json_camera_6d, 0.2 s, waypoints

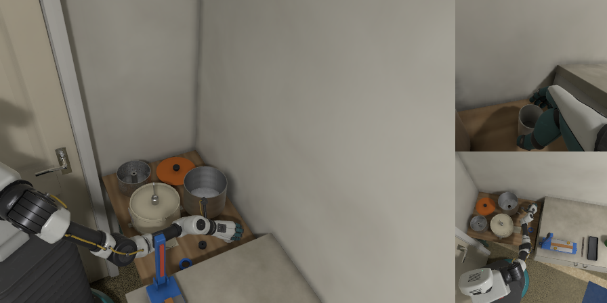R 9 336 1621, 16 31 94, 98 3 -17, 73, tips 15 3 125, 21 91 126, 4 91 125, -12 92 122, -28 93 108. Base. Camera 1390, 8 -74 -67
{"arm": {"position": [0.009, 0.336, 1.621], "rotation": [0.081, -0.951, 0.298, 0.984, 0.029, -0.174], "gripper": 0.073, "thumb": [0.015, 0.003, 0.125], "index": [0.021, 0.091, 0.126], "middle": [0.004, 0.091, 0.125], "ring": [-0.012, 0.092, 0.122], "little": [-0.028, 0.093, 0.108]}, "base": [0.000, 0.000, 0.000]}

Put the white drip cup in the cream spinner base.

{"arm": {"position": [0.009, 0.337, 1.623], "rotation": [0.078, -0.951, 0.301, 0.984, 0.024, -0.177], "gripper": 0.073, "thumb": [0.015, 0.003, 0.125], "index": [0.021, 0.090, 0.126], "middle": [0.004, 0.089, 0.125], "ring": [-0.012, 0.092, 0.122], "little": [-0.028, 0.093, 0.108]}, "base": [0.000, 0.000, 0.000]}
